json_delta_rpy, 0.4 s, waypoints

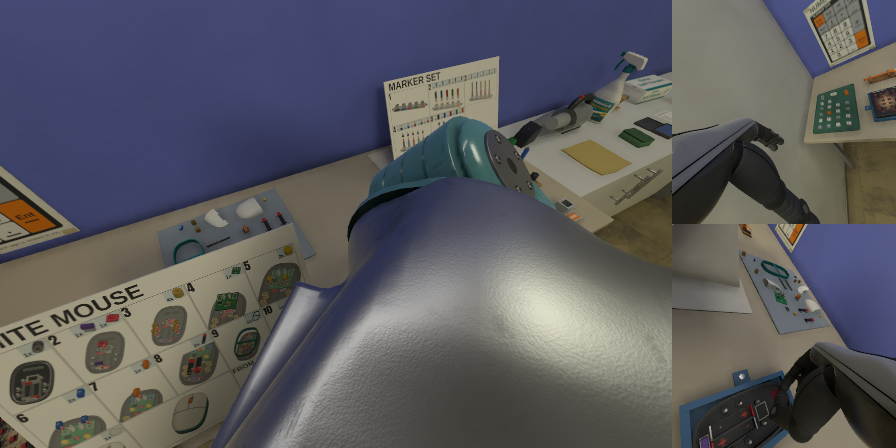R 122 -424 864, -16 5 -99, 97 -17 -17, 0, tips 18 36 107, 19 53 109, 7 45 63. L 399 459 1184, 0 0 -100, -100 0 0, 96, tips 15 12 123, 21 -106 124, 4 -106 125. Base. Head -69 51. Camera 81 -71 1398, 23 -59 -78, -93 -36 0

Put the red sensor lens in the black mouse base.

{"right": {"position": {"x": -17.8, "y": 2.3, "z": -21.2}, "rotation": {"roll": -0.4, "pitch": 0.9, "yaw": -3.0}, "thumb": {"thumb_x": 0.0, "thumb_y": 3.0, "thumb_z": -2.0}, "index": {"index_x": 1.0, "index_y": -3.0, "index_z": -2.0}, "middle": {"middle_x": 0.0, "middle_y": -1.2, "middle_z": 4.3}}, "left": {"position": {"x": 0.4, "y": -0.4, "z": -0.3}, "rotation": {"roll": 0.0, "pitch": 0.1, "yaw": 0.0}}, "base": {"forward": 0.0, "left": 0.1, "turn_left": 0.0}}
